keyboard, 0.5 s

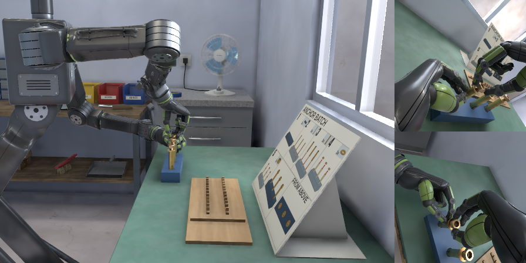R -75 322 1334, -1 100 -1, 74 2 68, 12, tips 14 30 124, 24 61 125, 6 55 124, -10 40 62, -21 39 57. L -76 364 1358, 10 15 -98, -99 0 -10, 0, tips 16 -39 123, 23 -52 124, 6 -55 124, -10 -42 61, -21 -40 56. Base. Camera 441, 0 23 97, 100 -2 0

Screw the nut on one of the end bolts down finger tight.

R> w3 x12 thumb 0 2 -1 index 0 -2 0 ring 0 0 -3 little -1 1 -3 L> r2 s1 z29 thumb 0 15 2 index 1 -15 1 middle 0 -13 1 ring 0 0 3 little 0 0 4
